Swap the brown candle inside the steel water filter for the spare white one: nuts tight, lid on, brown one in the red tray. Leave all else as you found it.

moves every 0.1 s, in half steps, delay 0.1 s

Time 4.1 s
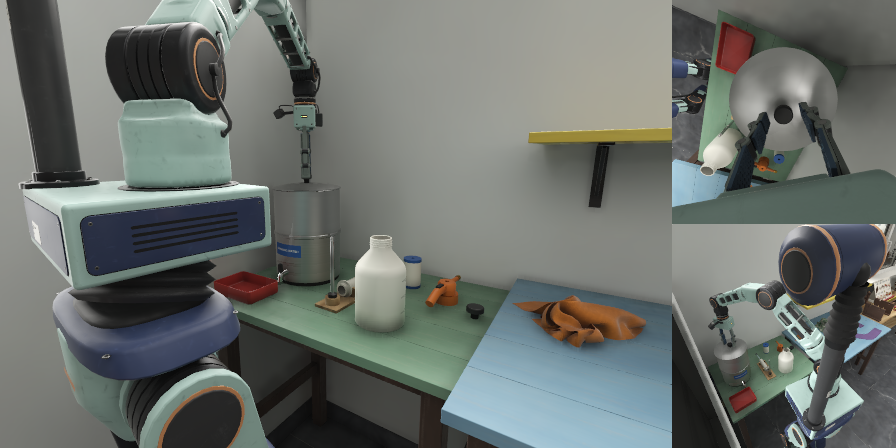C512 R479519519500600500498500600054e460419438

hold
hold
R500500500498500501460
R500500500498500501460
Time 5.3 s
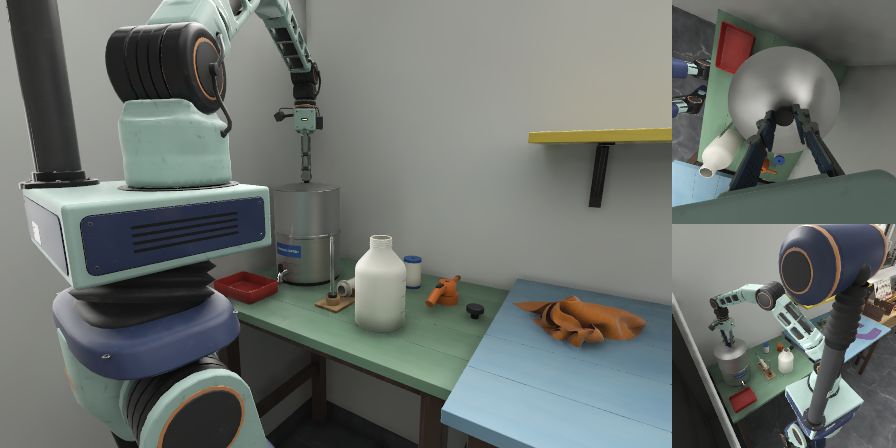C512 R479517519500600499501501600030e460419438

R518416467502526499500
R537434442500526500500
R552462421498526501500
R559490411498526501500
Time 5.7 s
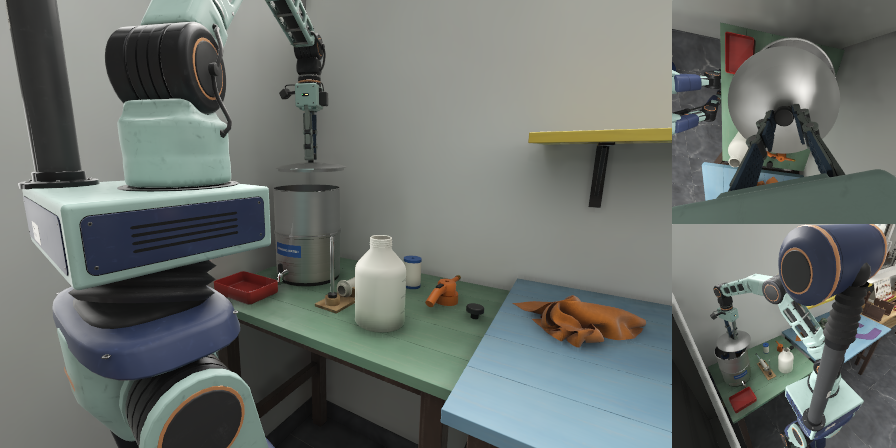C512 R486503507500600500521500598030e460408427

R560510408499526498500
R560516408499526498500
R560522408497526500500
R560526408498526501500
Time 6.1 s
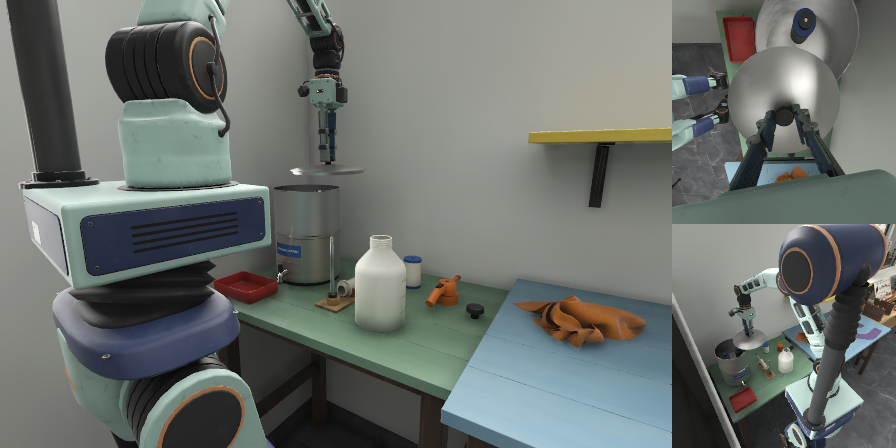C512 R500507486500600500540500591030e462400415

R558526412498524501500
R558524412499524498500
R560526408499526498500
R559526407498526501500
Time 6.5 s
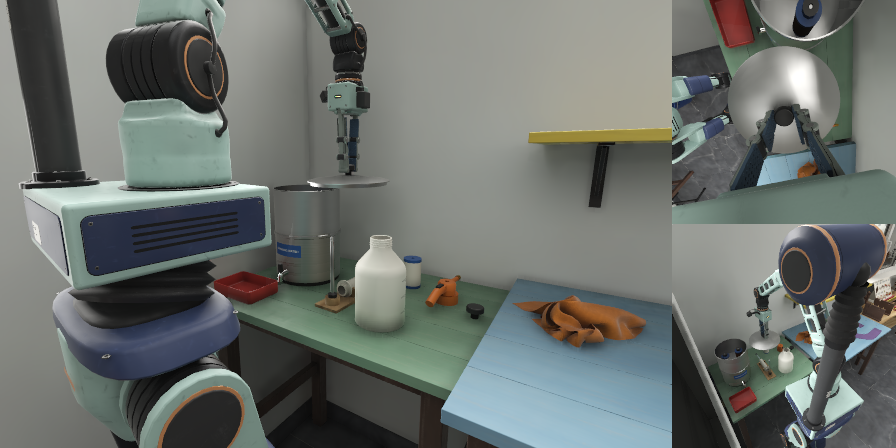C512 R512513466500600500557500582030e465397407

R558526409498526501500
R559528411499526498500
R559526411499526498500
R560526408499526498500
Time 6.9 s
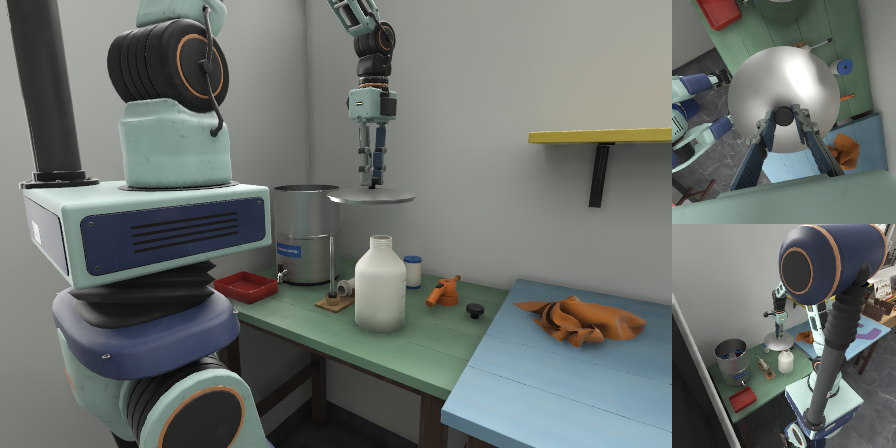C512 R525519446500600500573500569030e470396403

R558526409500526500500
R560526408498526501500
R558526409498526501500
R559528411499526498500
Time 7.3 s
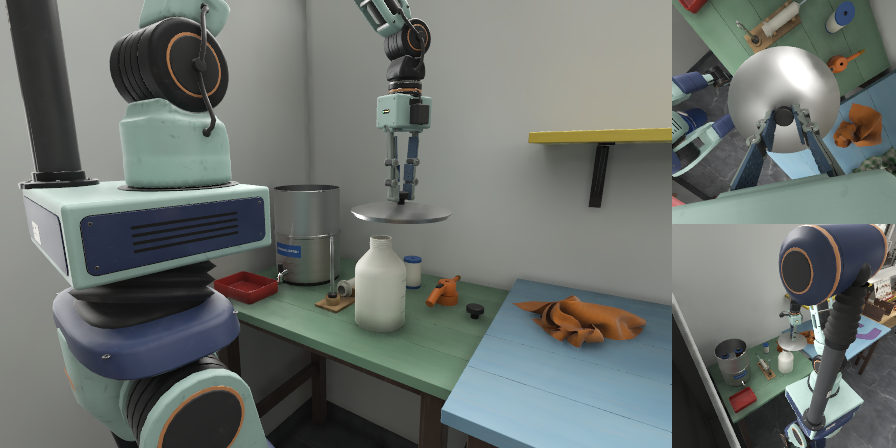C512 R538525426499600500585501553030e477397400

R558526409499526498500
R560526408499526498500
R561526410499526498500
R559526411500526500500
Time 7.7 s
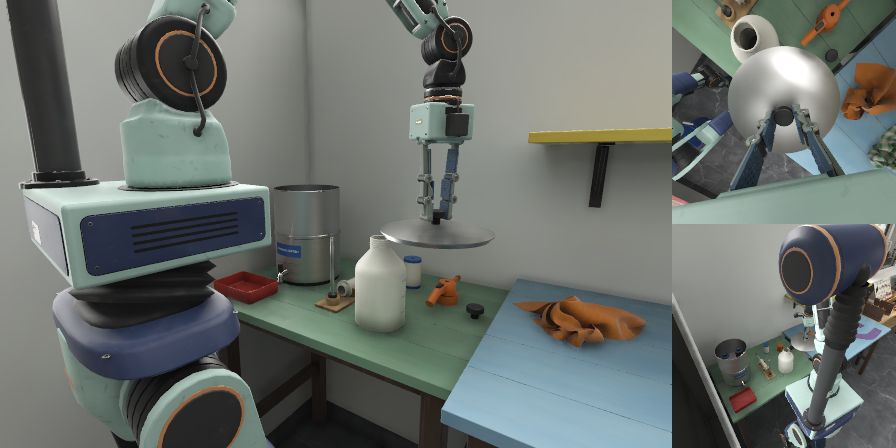C512 R551531406500600500594500535030e487401399

R558528409500526500500
R558528409499526498500
R557530411499526498500
R557534411499526498500
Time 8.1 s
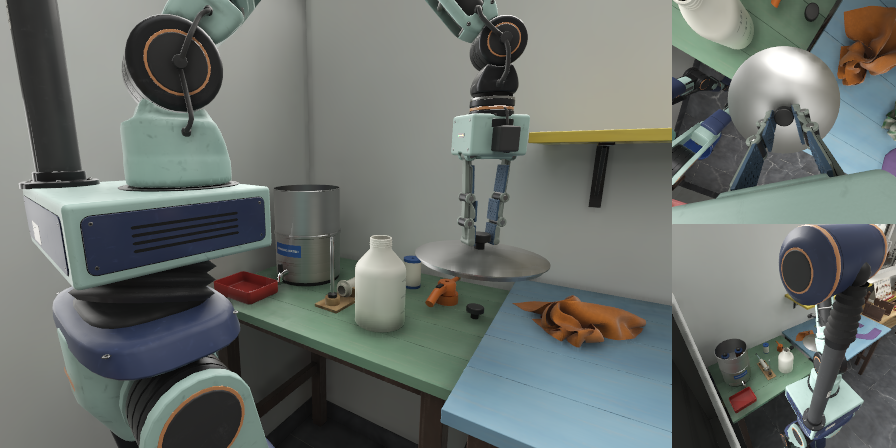C512 R563538386499600500599501515030e500408395

R556542416499526498500
R552550421499526498500
R546566430499526498500
R537580442499526498500
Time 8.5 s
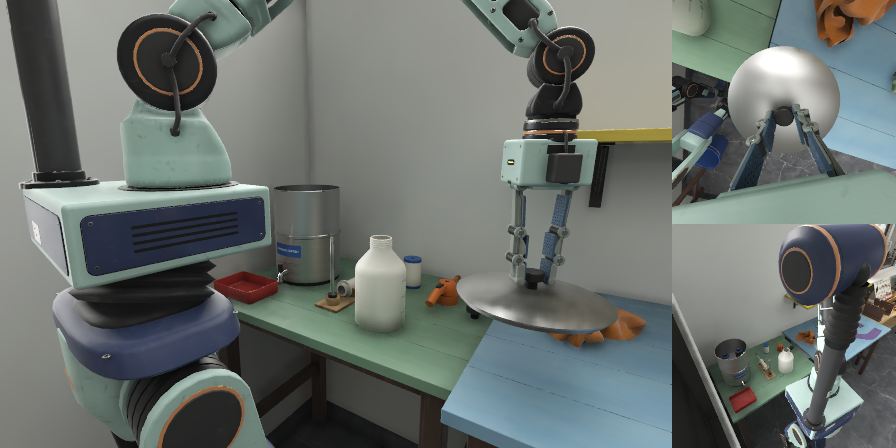C512 R575550368499600500600501495030e515419390

R523590467499524498500
R510598486500526497500
R502584499500526497500
R498564501500524500500
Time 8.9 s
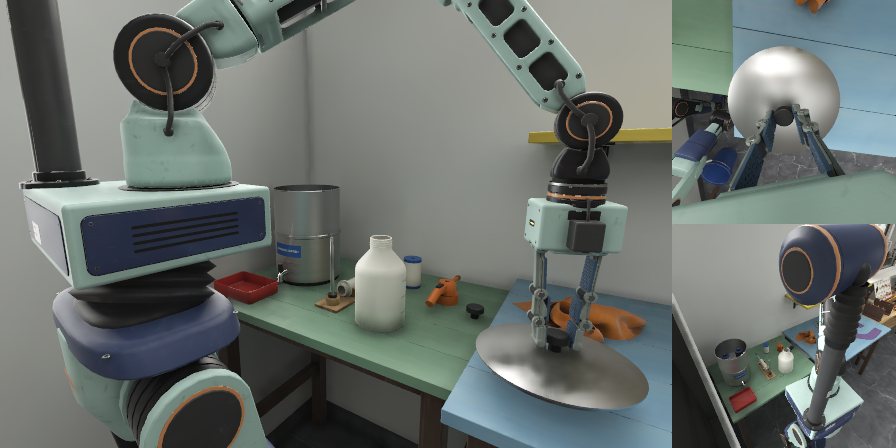C512 R578570363500600500597500475030e526433388

R500530503500514500500
R500508503
hold
hold
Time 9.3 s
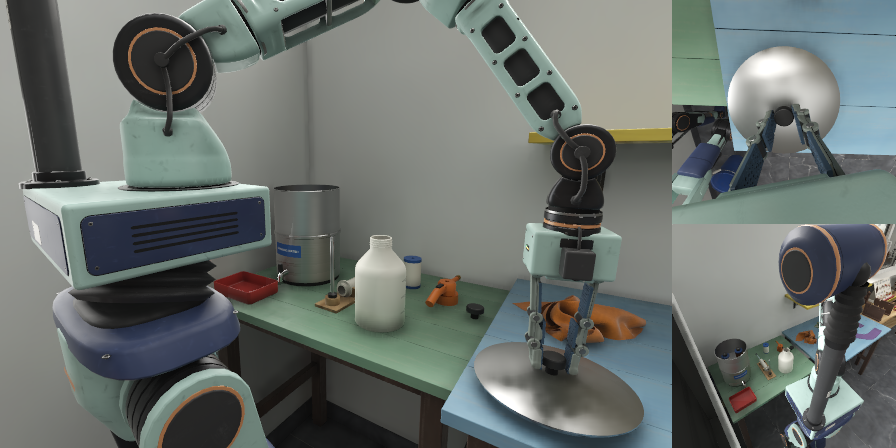C512 R578574363500600500595500469030e527436388

hold
R500502500
R500506500
R500508500
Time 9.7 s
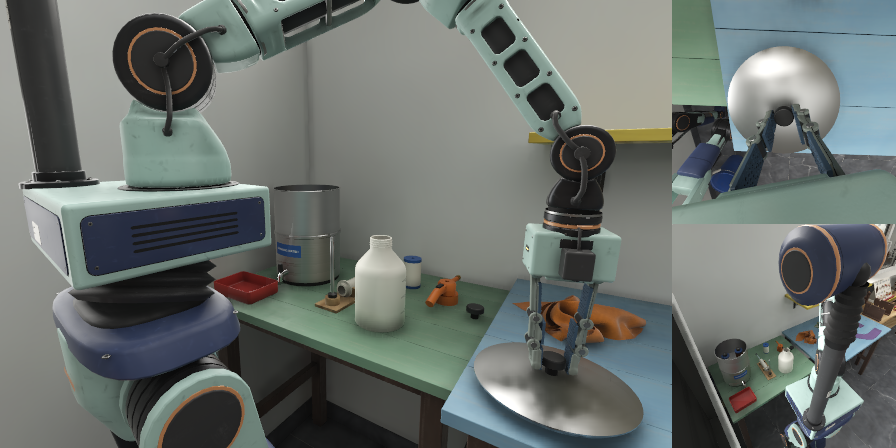C512 R578575363500600500595500469030e528437388

R500508500
R500510500
R500510500
R500508500
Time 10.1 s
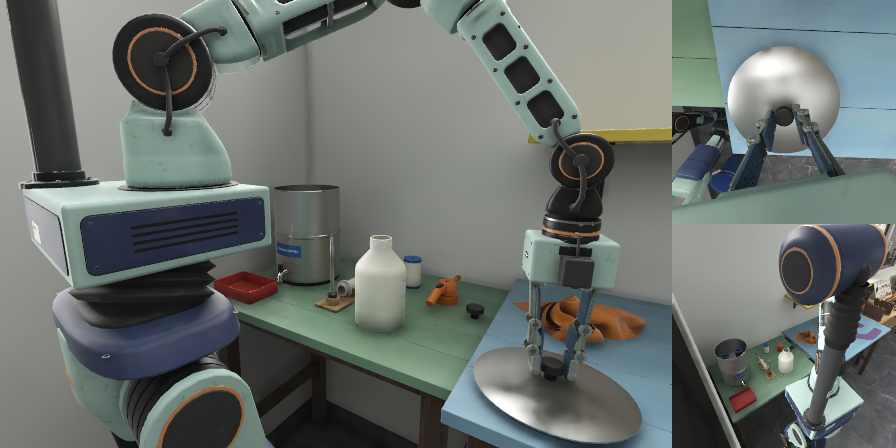C512 R578577363500600500595500469030e528438388

R500508500
R500498500
hold
hold
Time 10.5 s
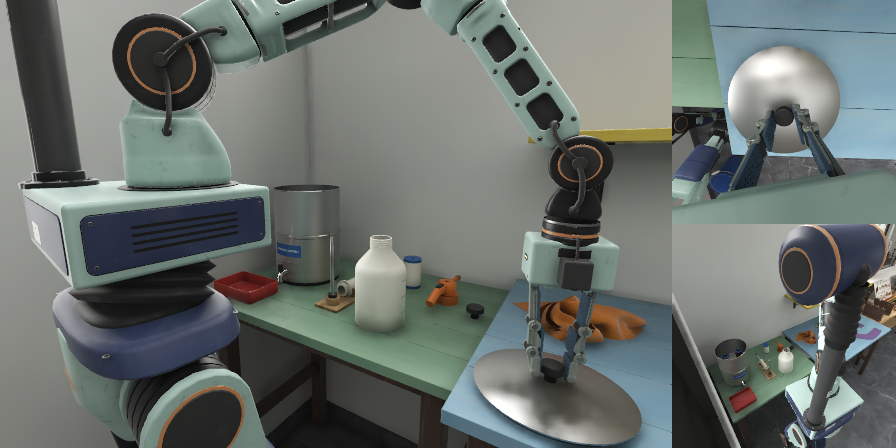C512 R578577363500600500595500469030e528438388

hold
hold
hold
R500500500
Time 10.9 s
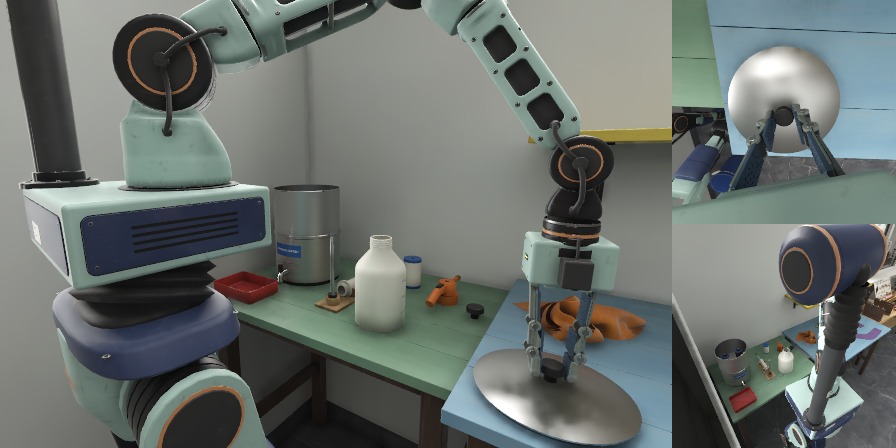C512 R578577363500600500595500469030e528438388

R500502500500500500518
hold
hold
hold
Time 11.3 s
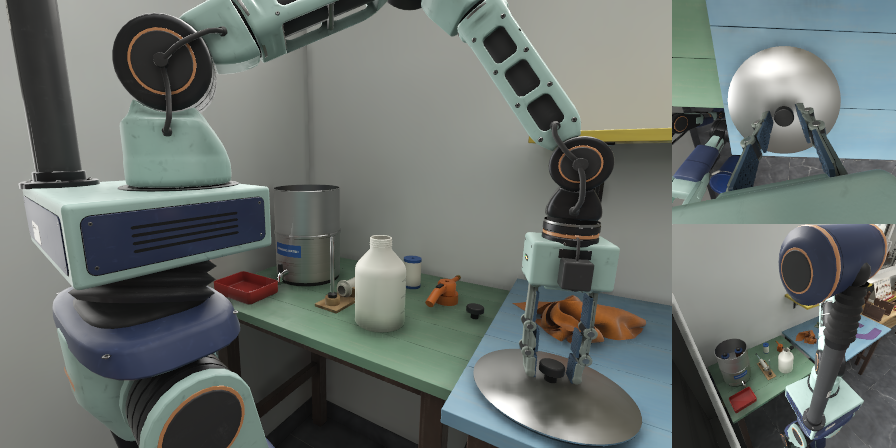C512 R578578363500600500595500469048e529439388

hold
hold
R498464501
R495428503500498500496
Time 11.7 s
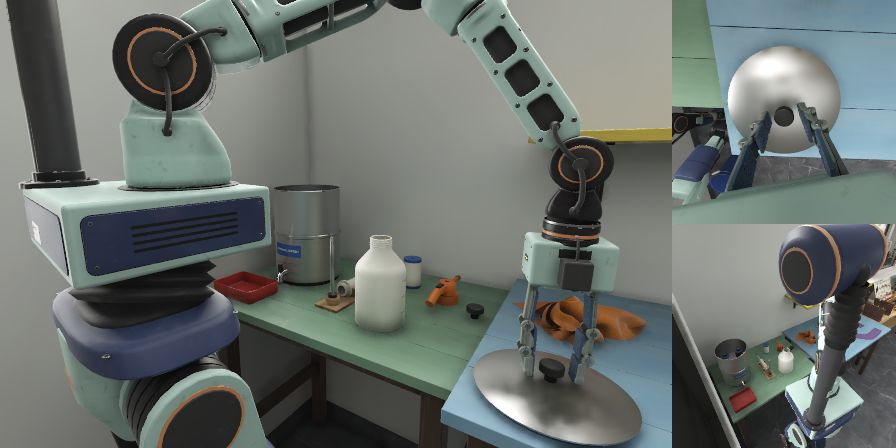C512 R578575363500600500595500469049e527436388

R482412523500496500500
R470418544500496500500
R458428562498496501500
R448442571
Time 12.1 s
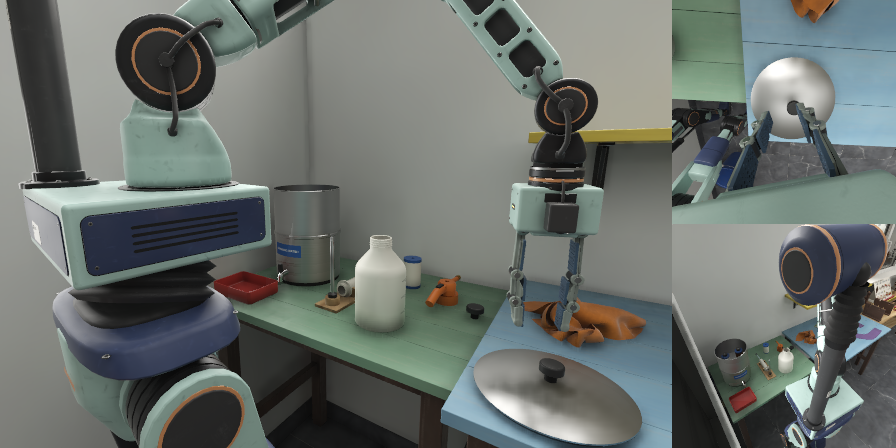C512 R572557371501600500596499472045e516422394

R444456579500496503500
R441464583
R440470584501496502500
R438472586
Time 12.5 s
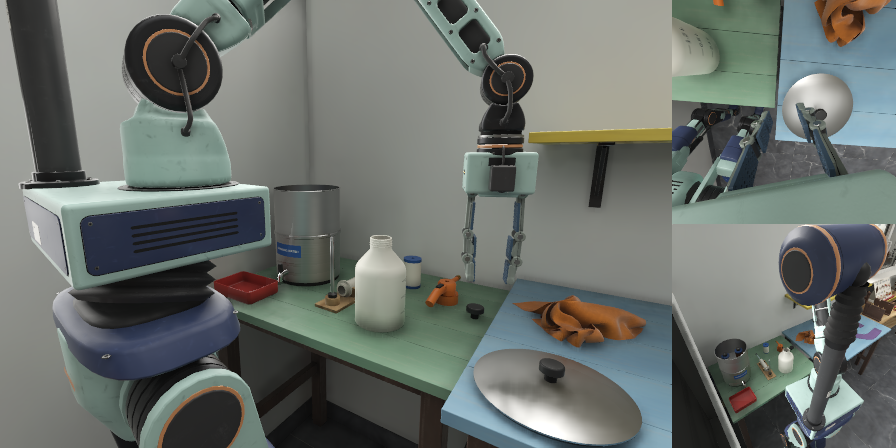C512 R559548390500600500597500475045e502412403

R441476583500498500500
R443478585500496500500
R439476587500496503500
R440476584500496503500
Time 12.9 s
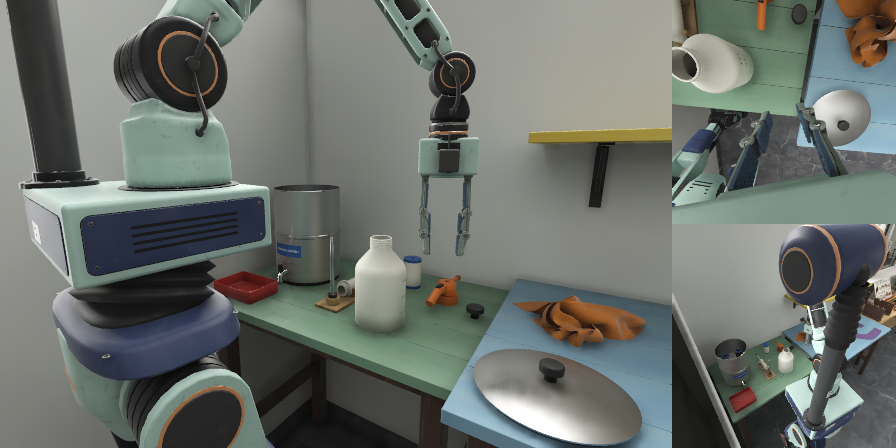C512 R546542409501600500597499477045e488406409

R440478584
R438476586501498502500
R438476586501496502500
R440478584
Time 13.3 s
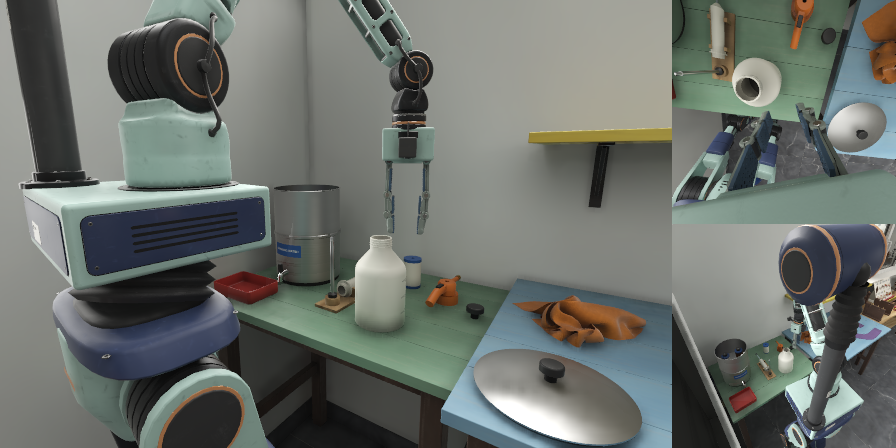C512 R533537428500600500598500479045e475403413

R439476587501496502500
R439476587500496500500
R440476582500496500500
R438476586501496502500
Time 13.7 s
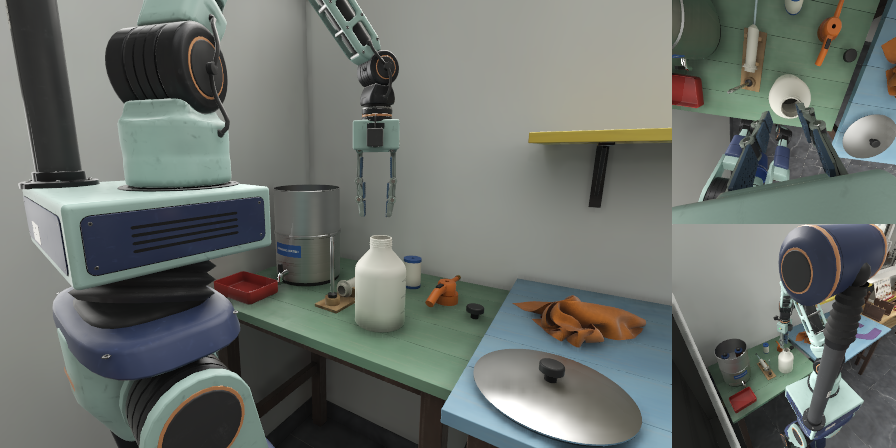C512 R520532447500600499598499482045e463401416

R438476586
R438478586501498502500
R440478584500496500500
R440476584500496500500
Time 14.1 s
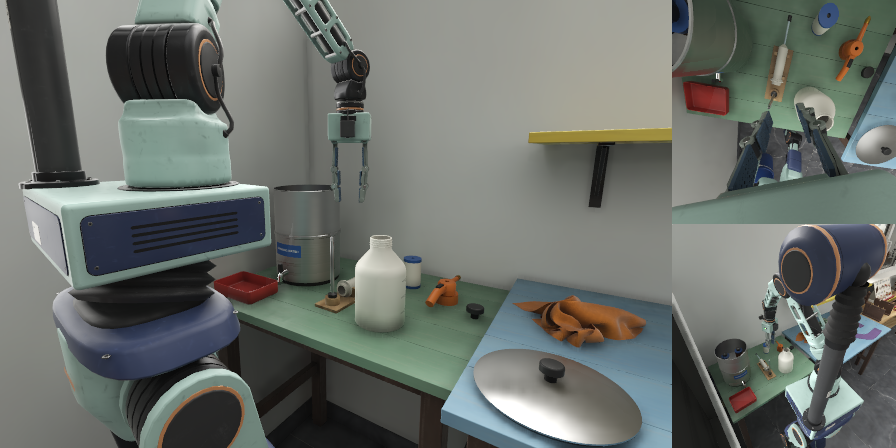C512 R507527466500600499599500484045e455402420

R438476586501496502500
R440478584501496502500
R439478587
R439480587500496500500
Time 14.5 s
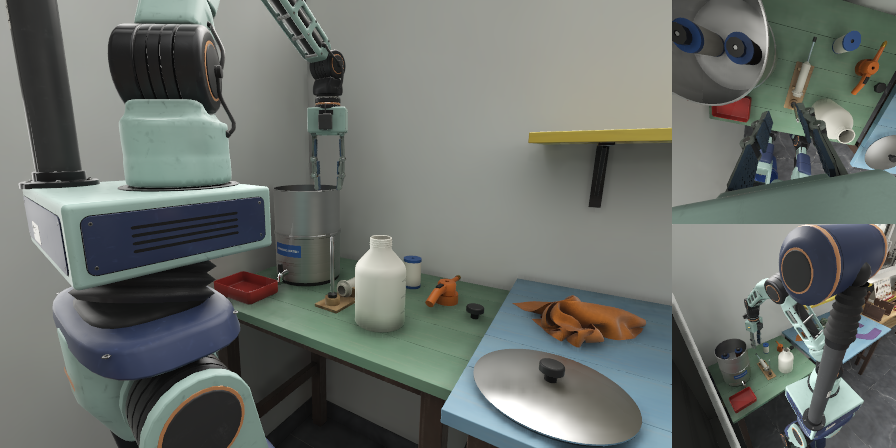C512 R493521485500600499599500487045e449406425

R439482587
R440488582501496502500
R448502571
R462514554503498500500
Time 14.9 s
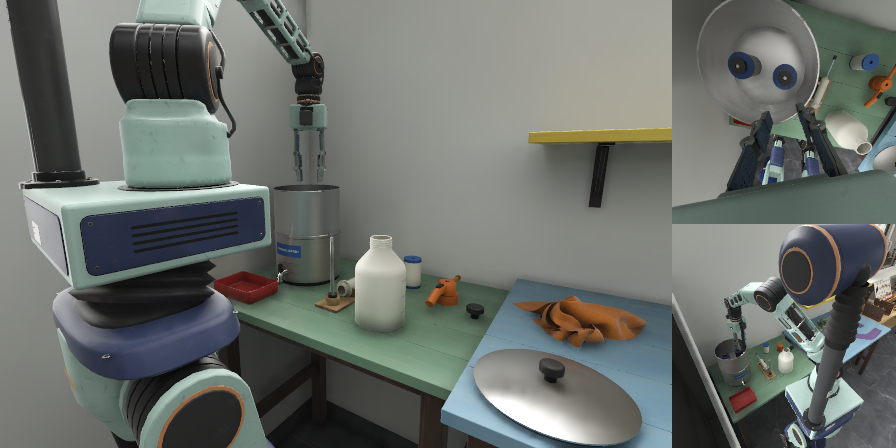C512 R481519504500600499599500489045e444413433

R479512529503498500500
R493504510
hold
hold
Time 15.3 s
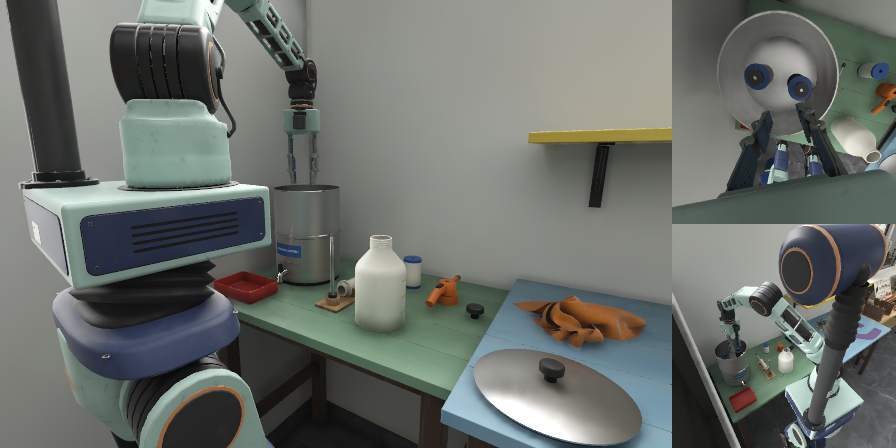C512 R478521508500600500600500490045e443415435

R527504510500510500500
R551512520500520500500
R552532522500524500500
R539548517500526500500
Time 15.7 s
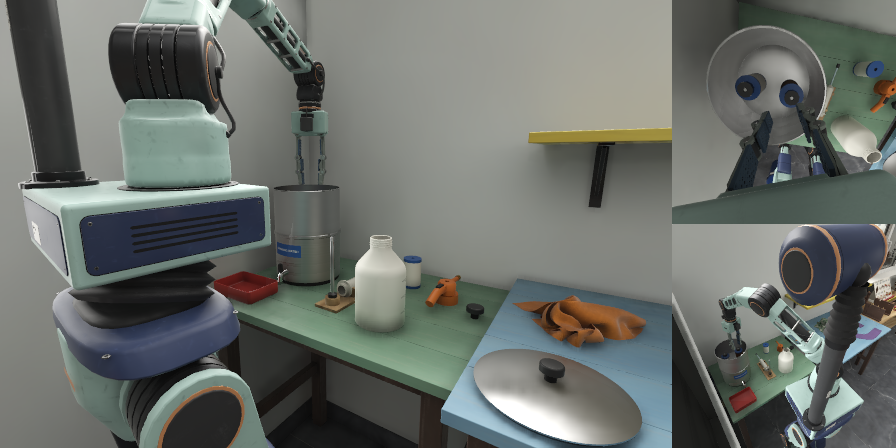C512 R486524511500600500598500478045e447420440

R520552508500524500500
R507546503500522500500
R500530500502514499500
R499514498
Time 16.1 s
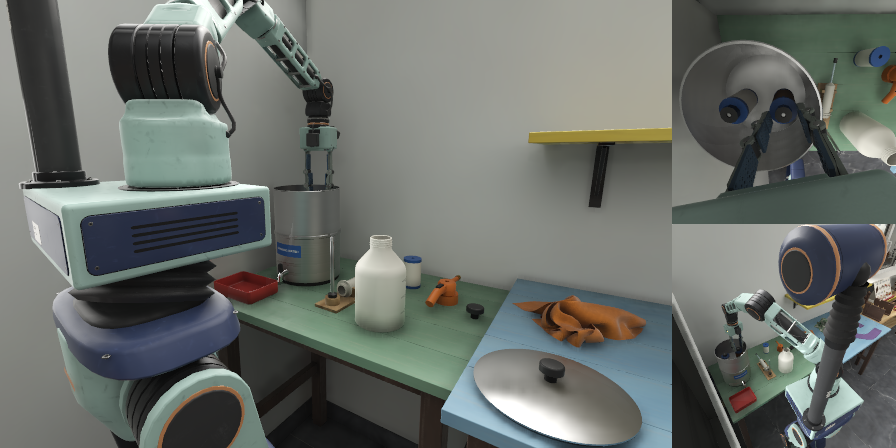C512 R489534512500600500593500463045e448426444

R500502500
R500500500500500500500
R500500500500500500460
R500500500500500500460
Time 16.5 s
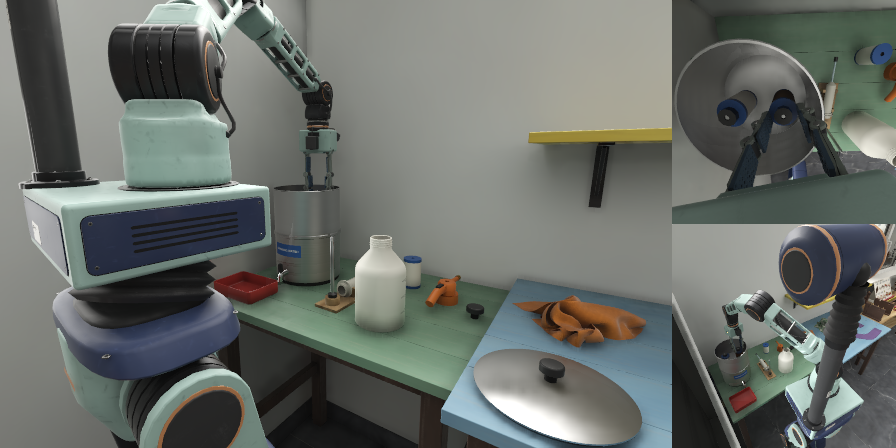C512 R489534512500600500593500463044e448426444

R500500500500500500460
R500500500500500500462
hold
hold
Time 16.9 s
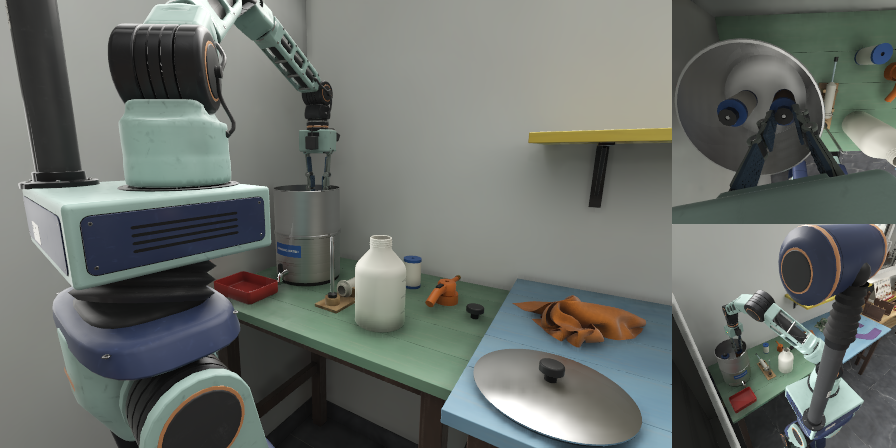C512 R489534512500600500593500463028e448426444

hold
hold
R500500500500454500500
R500500500500408500500
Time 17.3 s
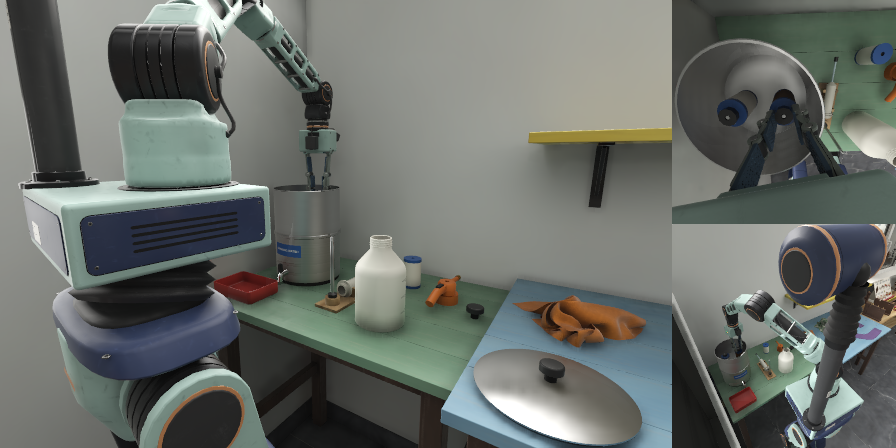C512 R489534512500600500597500476028e448425444

R503500500500390500500
R501498502500390500500
R501498502500390500500
R500498500500392500500
